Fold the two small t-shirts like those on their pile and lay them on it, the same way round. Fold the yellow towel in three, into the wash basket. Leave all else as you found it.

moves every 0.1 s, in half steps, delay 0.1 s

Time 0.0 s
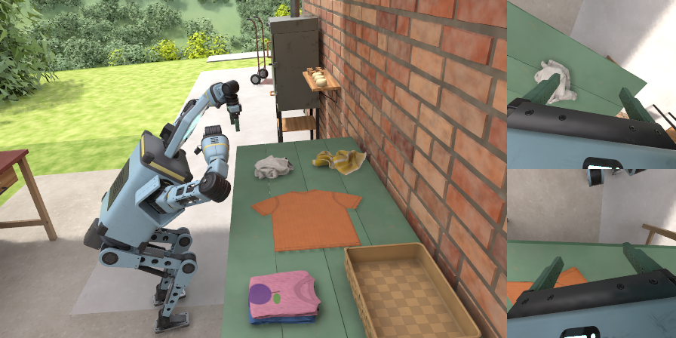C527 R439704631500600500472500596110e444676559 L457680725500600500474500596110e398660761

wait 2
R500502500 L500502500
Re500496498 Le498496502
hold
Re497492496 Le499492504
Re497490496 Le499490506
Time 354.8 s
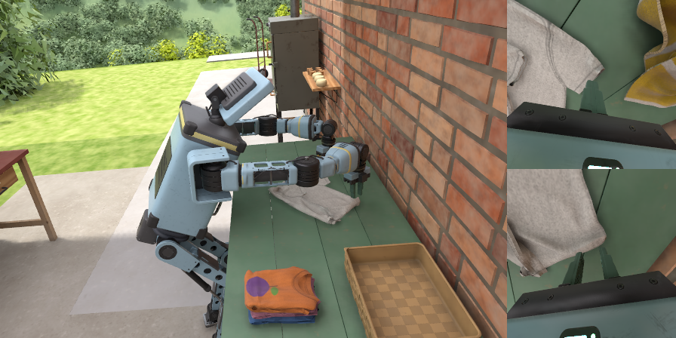C527 R591725602500600500586500552030e531664553 L570725668492600495585509552000e500668693

R499500504500498500500 L496502501500498498510
R496502507500494500500 L491504502503494497514
R495506511500492500500 L487508503503492497500
R495508513500490500503 L483510502503490495510
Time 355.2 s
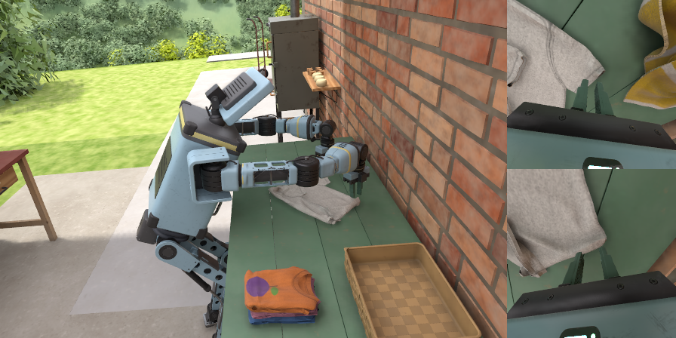C527 R590725603500600500584500554030e531664553 L569725668494600496584507554014e499669695

R495510513500488500500 L483512504505488495500
R493512513500488500500 L485514505505488495507
R494514511500490500500 L487516503503490495500
R495516511500492500500 L487516501501494494504
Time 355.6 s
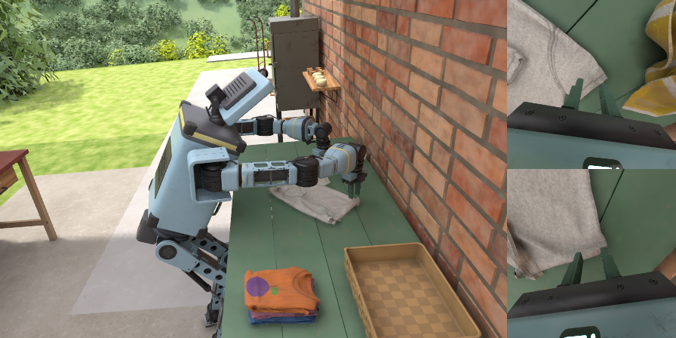C527 R589727606500600500579500561033e531665555 L565728669498600499579502561031e497671702

R496520509 L489518502500496498500
R496522507500498500500 L491522502
R499524504 L496524501
R500524500 L500522500
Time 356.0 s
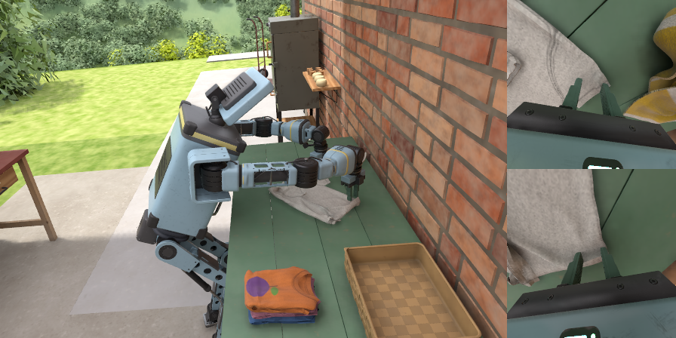C527 R588732608500600500577500563033e531667557 L563732669500600500577500563035e495674705

R500518500 L500516500
R500512500 L500510500
R500506500 L500506500
hold
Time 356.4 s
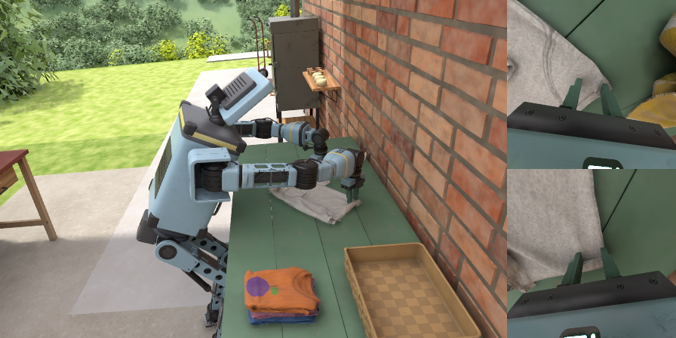C527 R588735608500600500577500563033e530669558 L563735669500600500577500563035e495676705

hold
hold
R500502500 L500502500
R500506500 L500504500
R500508500 L500508500
